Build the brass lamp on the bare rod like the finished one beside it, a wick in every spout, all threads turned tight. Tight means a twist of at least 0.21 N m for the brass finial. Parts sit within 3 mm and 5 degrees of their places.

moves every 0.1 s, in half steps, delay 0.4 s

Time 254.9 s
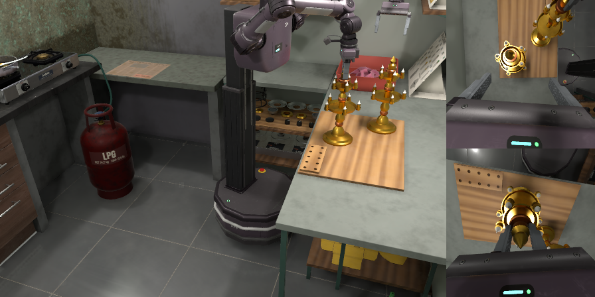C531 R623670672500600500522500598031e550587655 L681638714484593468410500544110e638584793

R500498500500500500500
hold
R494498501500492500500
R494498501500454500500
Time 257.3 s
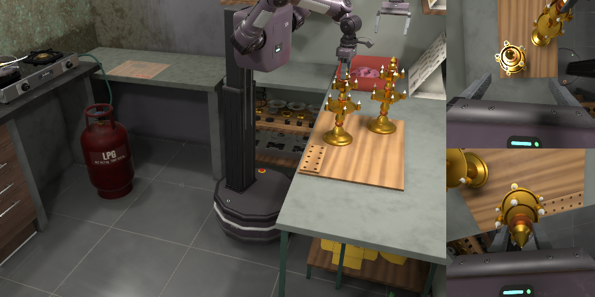C531 R623670672500600500457500409044e548579663 L681638714484593468410500544110e638584793

R496498499500392500500e505500504
R496498502500392500500e507506498
R497500500500394500500e508504499
R497500500500392500500e509502502
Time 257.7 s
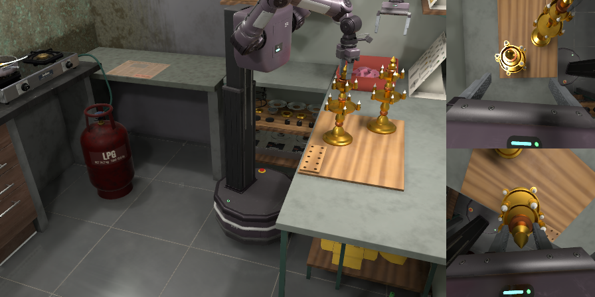C531 R624670672500600500537500407044e548579663 L681638714484593468410500544110e638584793

R497500500500392500460
R497498500500392500460
R497498500500398500460
R497498500500438500500
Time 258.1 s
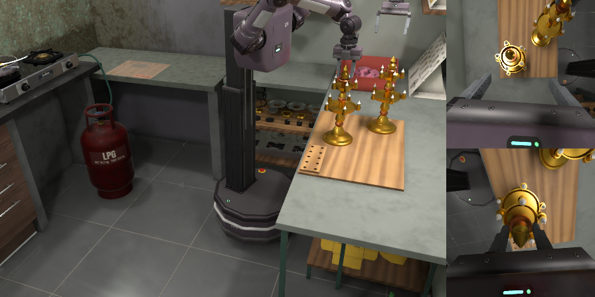C531 R623670672500600500593500464044e548579663 L681638714484593468410500544110e638584793

R497498500500478500466
hold
hold
R499498502500502500500
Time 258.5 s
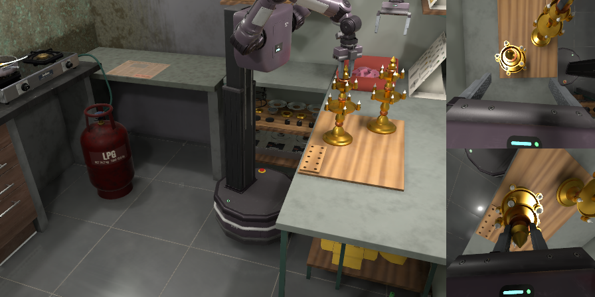C531 R623670672500600500593500538031e547576667 L681638714484593468410500544110e638584793

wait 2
R499498502500546500500
R499498502500592500500
R499498502500608500500
R499498502500610500500
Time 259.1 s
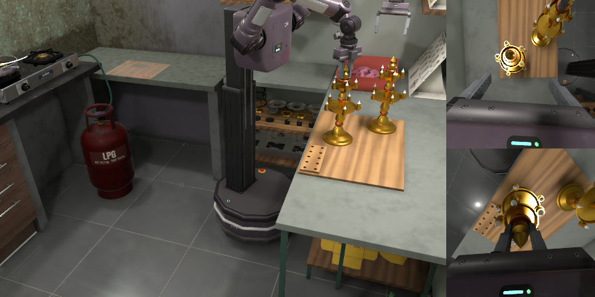C531 R623670672500600500591500541031e547576667 L681638714484593468410500544110e638584793

R499498502500610500500
R499498502500610500500
R499498502501612498500
R499498502501610498500
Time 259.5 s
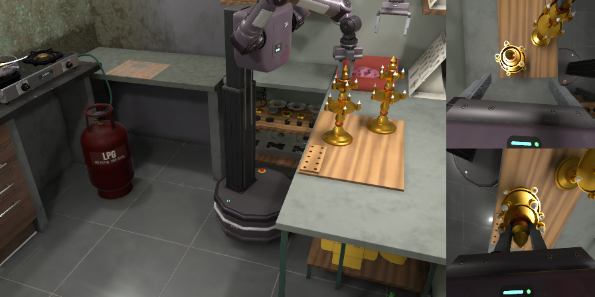C531 R623670672500600500599500489031e548578663 L681638714484593468410500544110e638584793

R499498502500610500500e510520485
R499498502500610500500e507510495
R499498502498610499500e505506497
R499498502498610499500e506504499
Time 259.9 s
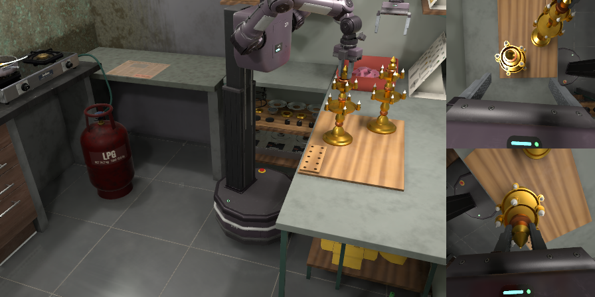C531 R623670672500600500560500420031e549584658 L681638714484593468410500544110e638584793

R499498502498608499500e504504501
R499498502498608499500e503500505
R499498502500608500500e504502501
R499498502500608500500e506500502
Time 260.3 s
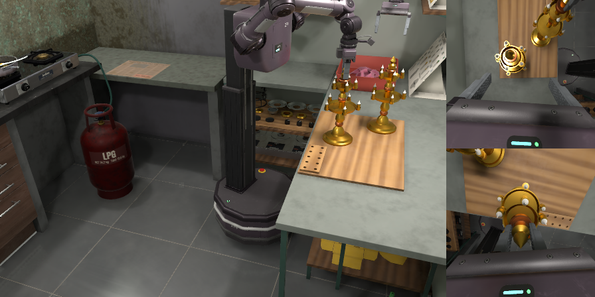C531 R623670672500600500482500402031e550586655 L681638714484593468410500544110e638584793

R499498502498608499500e506502502
R499498502498608499500e505500504
R499498502500608500500e506502502
R499498502500608500500e506502502
